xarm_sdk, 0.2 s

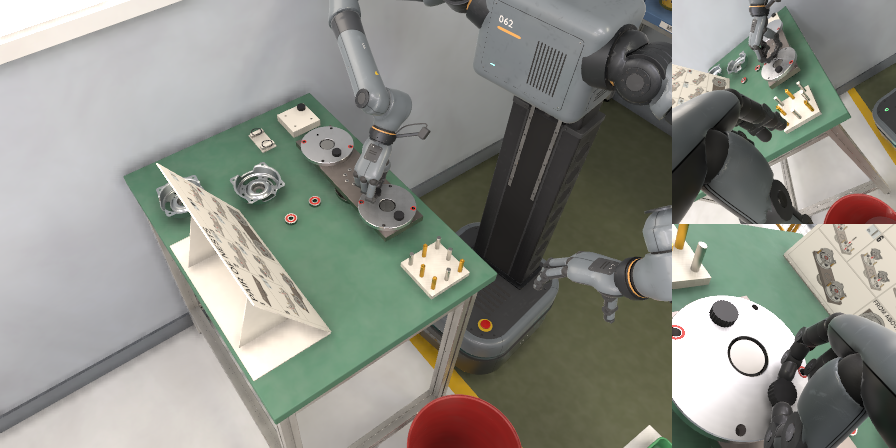R 424 -149 60, 0 0 -100, 96 27 0, 10, tips 17 28 107, 25 62 109, 6 45 63, -14 42 57. L 448 380 242, 0 0 -100, 0 100 0, 96, tips 17 13 122, 29 -106 123, 6 -107 125, -18 -107 121. Base. Camera 1109 502 1124, -41 -47 -78, -74 67 -3
right.set_servo_cartesian([424.2, -148.7, 60.4, 180.0, 0.2, 105.7])
right.set_gripper_position(85)
right.move_thumb(17.5, 27.6, 107.5)
right.move_index(25.4, 62.3, 108.7)
right.move_middle(5.6, 45.1, 63.5)
right.move_ring(-13.5, 42.4, 56.6)
left.set_servo_cartesian([448.3, 380.1, 242.0, -180.0, 0.0, -179.8])
left.set_gripper_position(850)
left.move_thumb(16.9, 12.7, 121.9)
left.move_index(29.1, -106.0, 123.5)
left.move_middle(5.6, -106.9, 124.6)
left.move_ring(-18.0, -107.0, 121.0)
base.move(0.0, 0.0, 0.0)

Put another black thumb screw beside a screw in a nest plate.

right.set_servo_cartesian([423.9, -149.3, 59.3, 179.9, 0.2, 85.0])
right.set_gripper_position(0)
right.move_thumb(18.7, 34.7, 104.8)
right.move_index(24.4, 54.8, 105.4)
right.move_middle(5.6, 44.6, 64.1)
right.move_ring(-13.3, 42.0, 56.7)
left.set_servo_cartesian([449.2, 380.3, 241.6, -179.9, 0.0, -179.8])
base.move(-0.1, 0.0, 0.0)
